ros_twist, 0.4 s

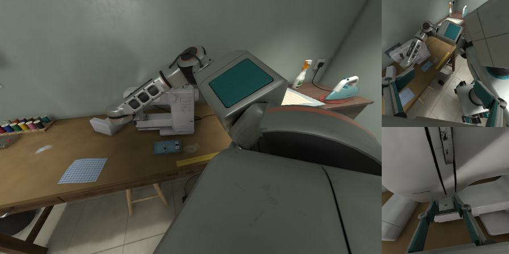R 760 -466 111, 49 -66 -57, -81 -59 0, 50. L 351 42 549, -10 -78 -62, -92 32 -24, 144. Camera 168 -74 520, 42 -68 -61, -85 -53 0

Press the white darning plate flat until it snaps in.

right_twist: {linear: {x: -0.093, y: 0.127, z: 0.055}, angular: {x: 0.13, y: 0.10, z: -0.01}}
right_gripper: {position: 0.069}
left_twist: {linear: {x: 0.000, y: 0.000, z: 0.000}, angular: {x: 0.00, y: 0.00, z: 0.00}}
left_gripper: {position: 0.144}
